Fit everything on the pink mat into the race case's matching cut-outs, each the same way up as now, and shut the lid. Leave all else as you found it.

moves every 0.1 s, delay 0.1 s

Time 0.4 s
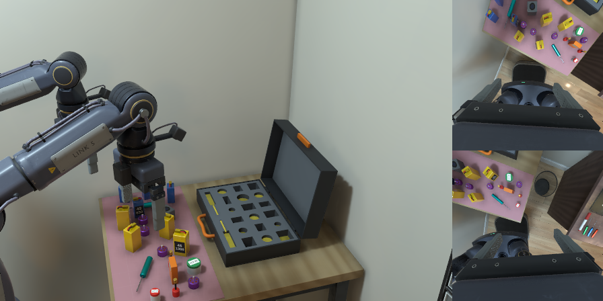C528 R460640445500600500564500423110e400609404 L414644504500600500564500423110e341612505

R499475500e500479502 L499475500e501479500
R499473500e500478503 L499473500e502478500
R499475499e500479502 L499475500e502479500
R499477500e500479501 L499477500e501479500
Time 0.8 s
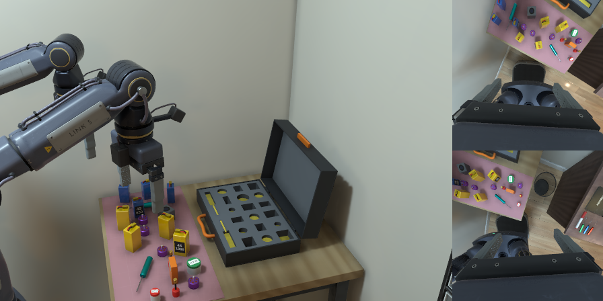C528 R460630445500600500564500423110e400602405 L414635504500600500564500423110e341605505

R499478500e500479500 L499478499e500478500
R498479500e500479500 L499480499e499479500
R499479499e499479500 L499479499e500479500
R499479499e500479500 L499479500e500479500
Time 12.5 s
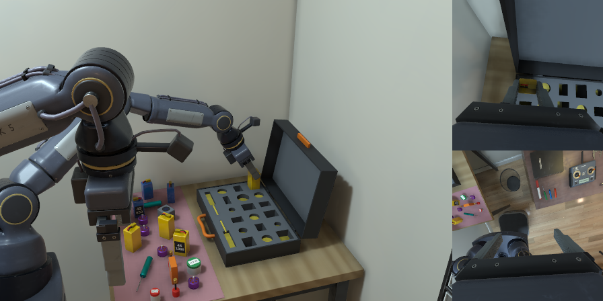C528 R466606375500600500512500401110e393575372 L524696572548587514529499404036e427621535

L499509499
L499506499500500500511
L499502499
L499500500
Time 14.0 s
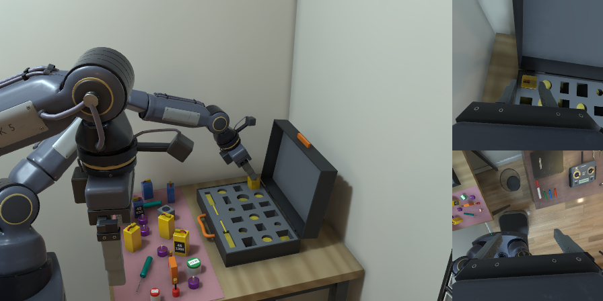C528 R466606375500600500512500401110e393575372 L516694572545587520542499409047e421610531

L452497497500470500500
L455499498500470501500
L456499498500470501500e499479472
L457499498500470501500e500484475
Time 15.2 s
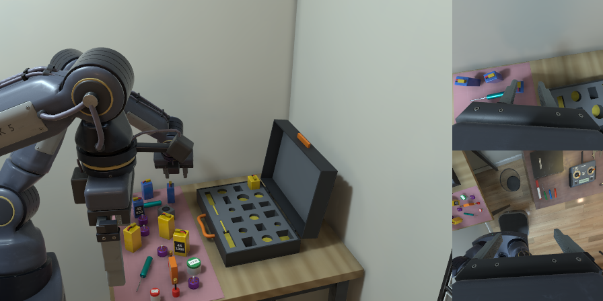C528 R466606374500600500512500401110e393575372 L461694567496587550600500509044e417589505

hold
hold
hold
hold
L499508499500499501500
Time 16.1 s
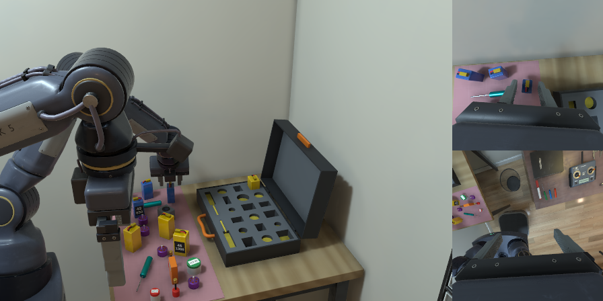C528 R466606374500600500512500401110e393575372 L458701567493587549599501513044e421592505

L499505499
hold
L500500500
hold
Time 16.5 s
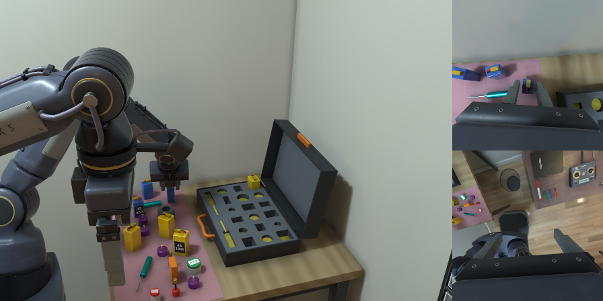C528 R466606374500600500512500401110e393575372 L458704567493587549599501513027e424594505

hold
hold
hold
L499483500
L503467499501502499500
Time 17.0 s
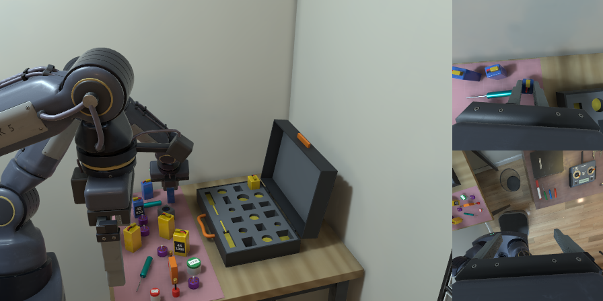C528 R467606375500600500512500401110e393575372 L458702567493587549599501513022e422593505

L521464494500511499500
L541472489500521500500
L553484487500527501500
L557491486501531500500
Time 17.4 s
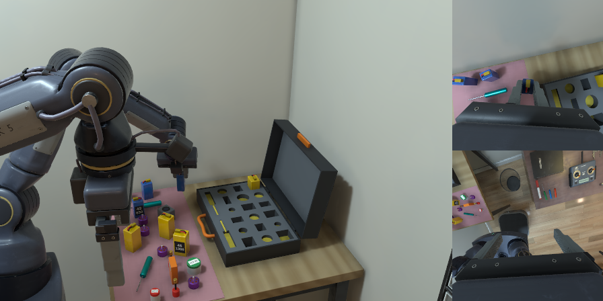C528 R466606374500600500512500401110e393575372 L470691564504587550600500492022e417589504

L554496486500532499500
L551498486500532499500
L550499486500532499500
L550499485500532499500
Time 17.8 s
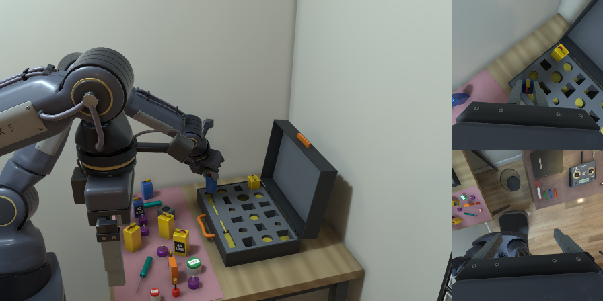C528 R466606374500600500512500401110e393575372 L493690559526587543585501448022e419592508

L551499484500532499500
L552500484500532500500
L554501483500531500500
L553502484499528499500
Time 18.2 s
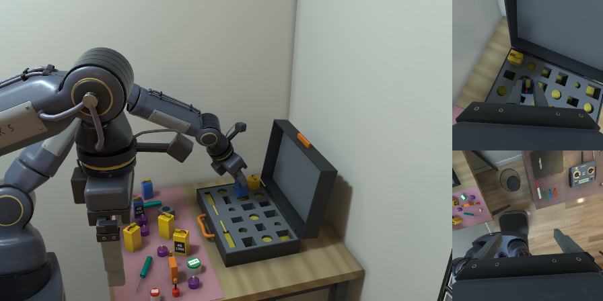C528 R466606374500600500512500401110e393575372 L516690552542587527552501415022e424600517

L540505487499520499500
L523507492500511499500
L511505495
hold
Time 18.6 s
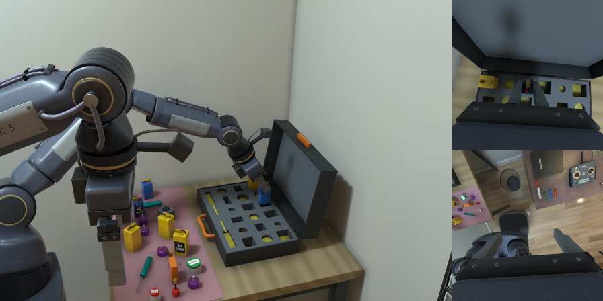C528 R466606375500600500512500401110e393575372 L531692548548587514529500404022e431612523

L499499499500500500500
hold
L499499500
L499501500
L498503499500501501500
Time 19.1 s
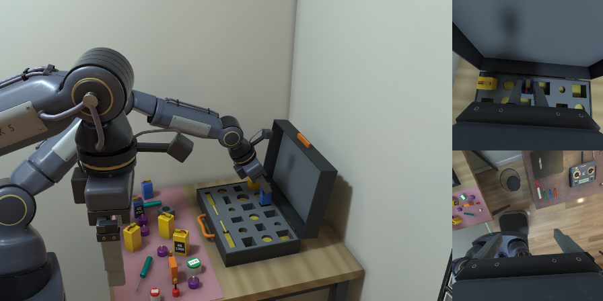C528 R466606374500600500512500401110e393575372 L531693547548587514529500404022e432613523

L498505499
L499505500
L499508500
L499511499
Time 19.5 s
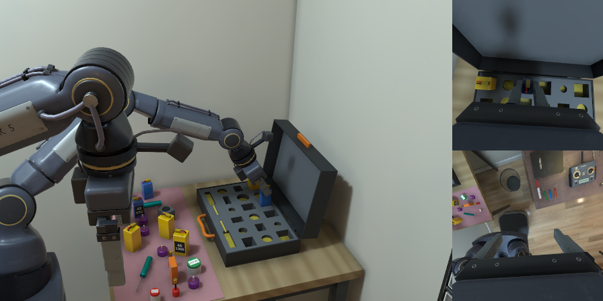C528 R466606374500600500512500401110e393575372 L531695547547587514528500404022e432614524

L499512499
L499511500
L499507500
L499505500500500500511
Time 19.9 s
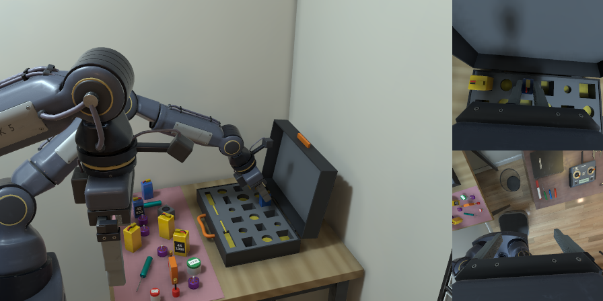C528 R466606375500600500512500401110e393575372 L531700547547587514528500404022e434616524

L499502499
L499501499
hold
hold
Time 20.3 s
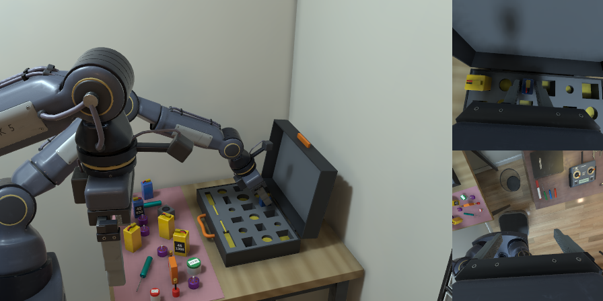C528 R466606374500600500512500401110e393575372 L531702547547587514528500404033e434617524

L499499500
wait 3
L495483498500501500500
L489468495500503500500
L470469489500509501500e470473507
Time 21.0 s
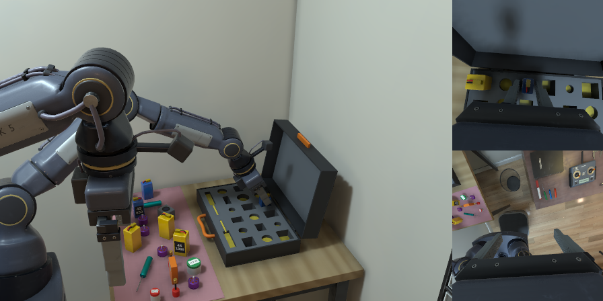C528 R467606375500600500512500401110e393575372 L531700547547587514528500404033e433615524

L451481482500514503517e458471512
L441490479500518504500e453472513
L439495477499521505500e454476510
L439499477499522505500e457481508
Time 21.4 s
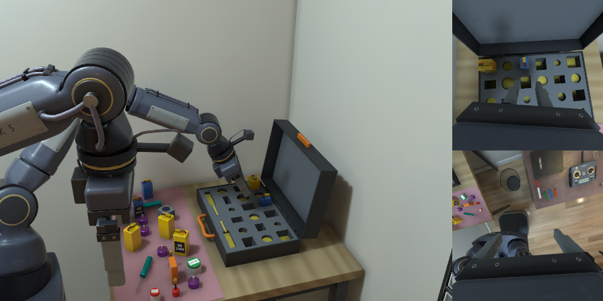C528 R466606375500600500512500401110e393575372 L510690540546589504506501400035e412601528

L437500477500523505500e457483505
L438500477500522505500e459485501
L438501477500522505500
L439502478501520505500
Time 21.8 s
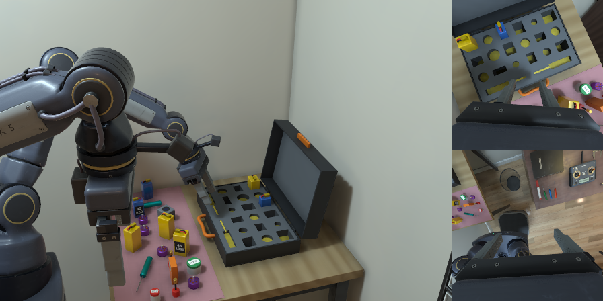C528 R466606374500600500512500401110e393575372 L488690532540591492478501402050e398595529

L441502480501517504500
L453504483500513503500
L468505488500508502500
L484504494500504502500
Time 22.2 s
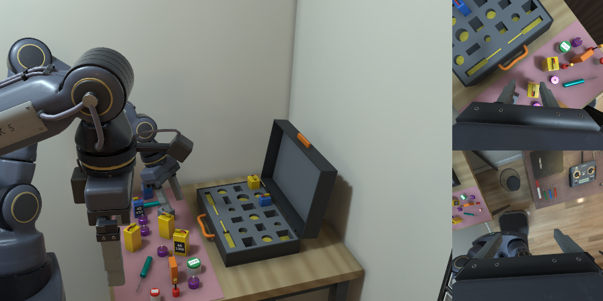C528 R466606374500600500512500401110e393575372 L464691524532593485455501411050e385588524

hold
hold
hold
hold
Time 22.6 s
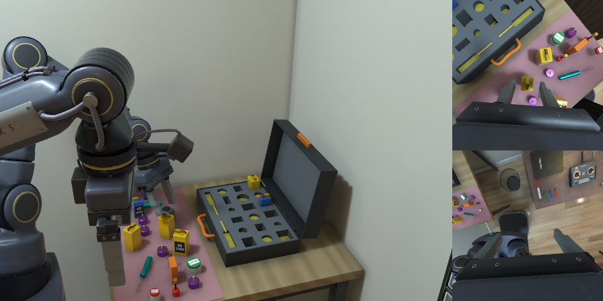C528 R466606375500600500512500401110e393575372 L461693522530594484452500412050e383588523

hold
L498499500
hold
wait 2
L499509500
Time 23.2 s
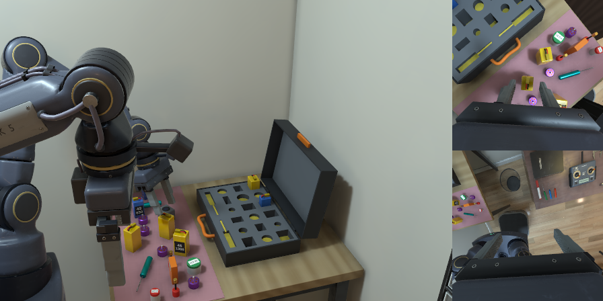C528 R466606374500600500512500401110e393575372 L460693522530594483452500412050e383588523

L498519500
L498522500500499499500
L498519500500500499471
L499512499
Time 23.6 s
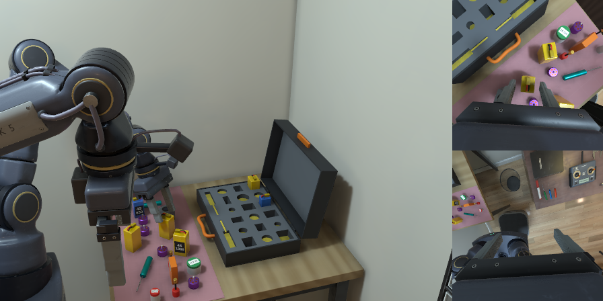C528 R466606375500600500512500401110e393575372 L460701523530594483452500412050e386591527

L499505499
hold
L499500500
hold
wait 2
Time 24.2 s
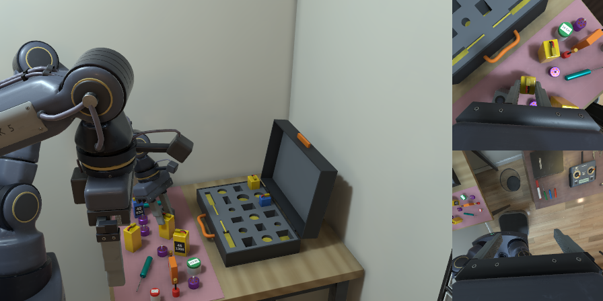C528 R466606374500600500512500401110e393575372 L460702522531594483452500412030e387592528

hold
L503485500500497500500
L509471501500494500500
L525466504501491500500
L540471506500488500500
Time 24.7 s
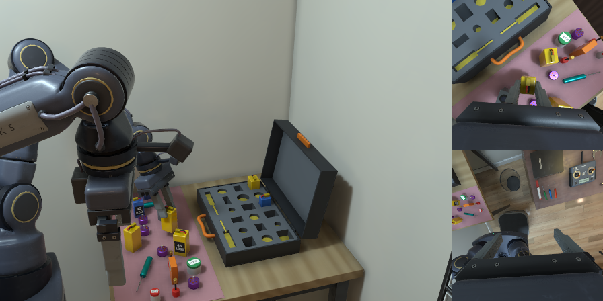C528 R466606375500600500512500401110e393575372 L463695523531594485457500410030e386589525

L550481508500485500500
L553488509500483500500
L554494509500483499500
L554497509500482499500
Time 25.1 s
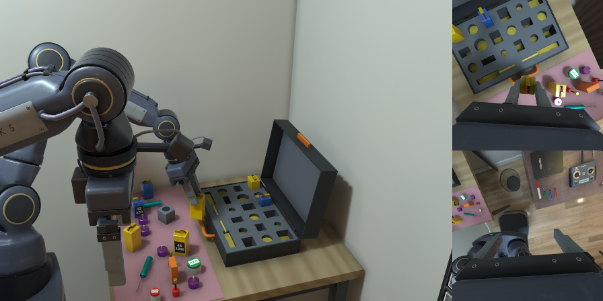C528 R466606375500600500512500401110e393575372 L484688527533594492478500402030e396592526

L555498509500481499500e544520500
L556498509501481500500e545522497
L555499509501482500500
L555500509500483499500
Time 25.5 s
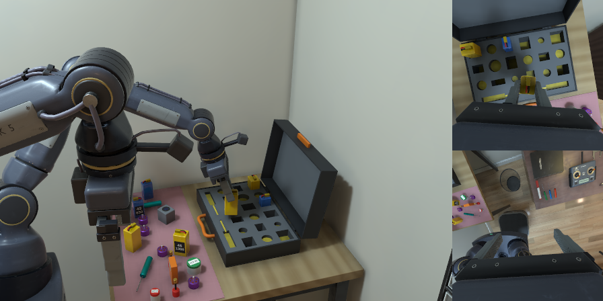C528 R466606375500600500512500401110e393575372 L511688531533594503508500400030e419603525

L553501509500485499500
L550502508501487499500
L536505505501491499500
L522506503500495499500
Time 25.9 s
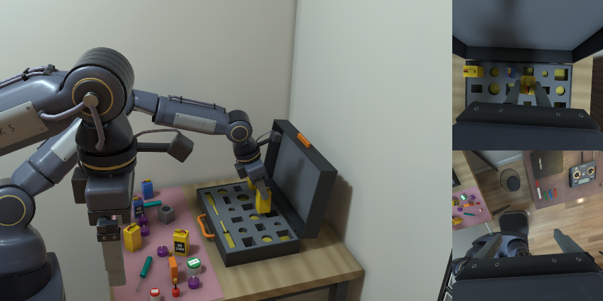C528 R467606374500600500512500401110e393575372 L532689534532594509527500404030e437615519

L509504503500498499500
hold
hold
hold
